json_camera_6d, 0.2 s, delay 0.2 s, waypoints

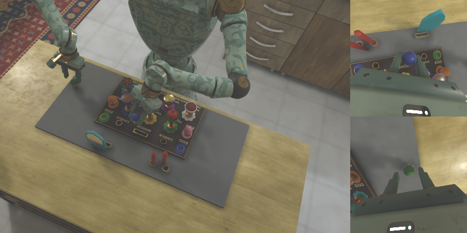R -438 -167 1242, -15 60 78, -92 -38 11, 50. L -148 8 1094, -45 74 50, -71 -64 30, 34. Base. Camera 1096, 9 -51 -86
{"right": {"position": [-0.438, -0.167, 1.242], "rotation": [-0.367, 0.699, -0.614, -0.918, -0.381, 0.114], "gripper": 0.050}, "left": {"position": [-0.148, 0.008, 1.094], "rotation": [-0.534, 0.220, -0.816, -0.713, -0.635, 0.296], "gripper": 0.034}, "base": [0.000, 0.000, 0.000]}

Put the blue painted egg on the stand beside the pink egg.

{"right": {"position": [-0.438, -0.167, 1.242], "rotation": [-0.355, 0.702, -0.617, -0.922, -0.373, 0.105], "gripper": 0.050}, "left": {"position": [-0.049, 0.038, 1.078], "rotation": [-0.518, 0.244, -0.820, -0.737, -0.613, 0.283], "gripper": 0.032}, "base": [0.000, -0.001, 0.000]}
